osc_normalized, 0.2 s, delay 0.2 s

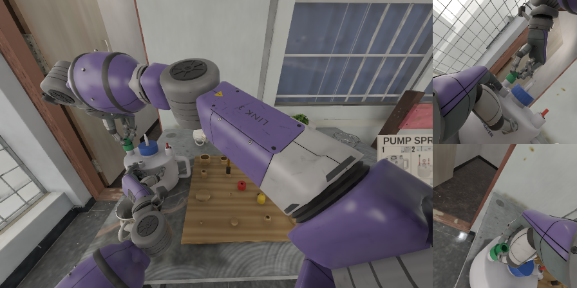R 714 -189 196, 0 0 -100, 53 -85 0, 14, tips 14 32 124, 24 60 125, 5 61 124, -10 42 56. L 595 -201 131, 61 -79 -13, -79 -58 -20, 42, tips 15 -8 125, 16 -87 125, 6 -44 74, -10 -40 66. Base. Head -48 31. Camera 182 -67 443, 58 -64 -51, -74 -67 0

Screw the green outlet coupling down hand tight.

[0.000, 0.000, 0.000, 0.000, 0.000, 0.000, 1.00, 0.000, -0.019, 0.011, 0.000, 0.000, 0.000, 0.006, 0.006, 0.010, 0.000, 0.006, -0.005, 0.000, 0.000, 0.000, 0.000, 0.000, 0.000, 0.15, 0.000, 0.000, 0.000, -0.005, 0.006, 0.001, 0.000, 0.000, 0.000, 0.000, 0.000, 0.000, 0.000, 0.000, 0.000, 0.000, 0.000]
